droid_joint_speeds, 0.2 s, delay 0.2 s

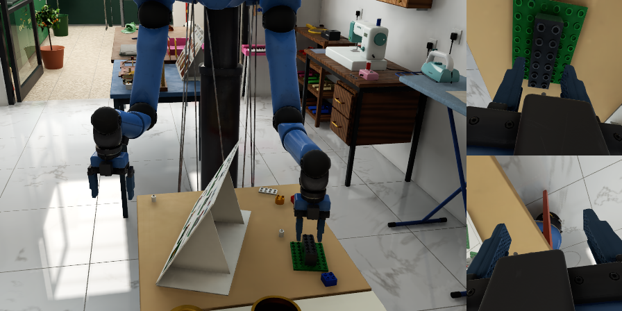R joints 3 29 86 0 -115 -3, 591 -244 152, 0 0 -100, 0 -100 0, 94. L joints 11 33 64 0 -95 -10, 622 322 68, 2 1 -100, 1 -100 -1, 47. Torso joints 633. Base. Camera 1767 166 825, -91 -5 -41, -7 100 2

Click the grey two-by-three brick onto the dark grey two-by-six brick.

[0.00, 0.00, -0.01, 0.00, 0.00, 0.00, 0.00, -0.14, -0.73, 1.21, -0.01, -0.36, -0.25, 0.38, 0.000, 0.000, 0.000, 0.00]
